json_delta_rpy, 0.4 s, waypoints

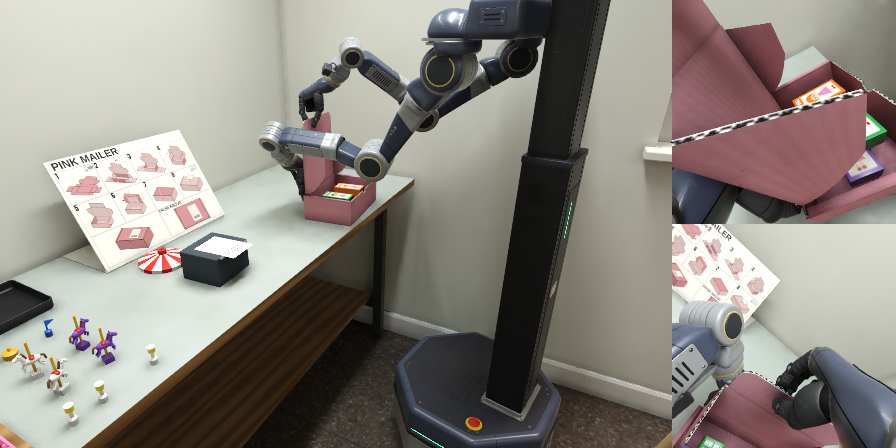R 541 174 1066, 7 1 -100, 96 28 7, 0, tips 15 38 124, 23 53 124, 7 53 125, -10 40 64, -21 39 58. L 541 201 848, -17 -5 -98, -35 94 1, 51, tips 15 -14 124, 21 -80 125, 4 -80 125, -12 -81 122, -27 -83 109. Base. Camera -376 1157 1324, 59 -70 -41, -77 -64 -2

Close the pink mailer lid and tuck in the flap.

{"right": {"position": {"x": -37.2, "y": -17.8, "z": 0.0}, "rotation": {"roll": 4.1, "pitch": -13.3, "yaw": -0.4}, "thumb": {"thumb_x": 0.8, "thumb_y": 9.9, "thumb_z": -3.3}, "index": {"index_x": -1.1, "index_y": -4.4, "index_z": -1.8}, "middle": {"middle_x": -1.2, "middle_y": -5.4, "middle_z": -2.9}, "ring": {"ring_x": 0.1, "ring_y": 0.0, "ring_z": -4.6}, "little": {"little_x": 1.0, "little_y": 1.0, "little_z": -3.0}}, "left": {"position": {"x": 0.2, "y": 0.6, "z": 0.5}, "rotation": {"roll": 0.0, "pitch": -0.1, "yaw": 0.7}, "thumb": {"thumb_x": -0.6, "thumb_y": 0.2, "thumb_z": 0.0}, "index": {"index_x": 0.0, "index_y": 0.1, "index_z": 0.0}, "middle": {"middle_x": 0.0, "middle_y": -0.1, "middle_z": 0.0}, "ring": {"ring_x": 0.0, "ring_y": -0.2, "ring_z": 0.0}, "little": {"little_x": 0.0, "little_y": 0.1, "little_z": 0.1}}, "base": {"forward": 0.2, "left": -0.1, "turn_left": 0.0}}
